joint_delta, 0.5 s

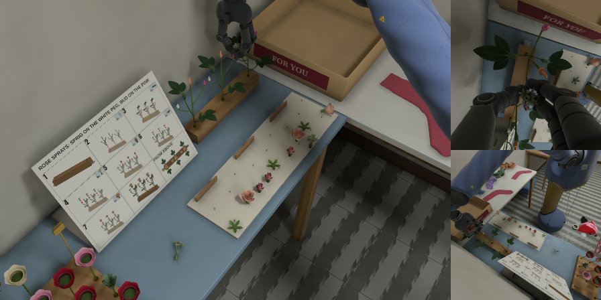R joints -18 121 -58 58 -26 68 -51, 285 -1151 190, -3 15 -99, -69 72 13, 0, tips 0 -10 176, 15 9 178, -15 4 177. Torso joints 623. Base. Camera 730 -60 1183, -22 -58 -78, -94 35 0

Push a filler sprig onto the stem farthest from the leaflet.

R500502499501499503500501t500504498i500496499m500497499 B500500500
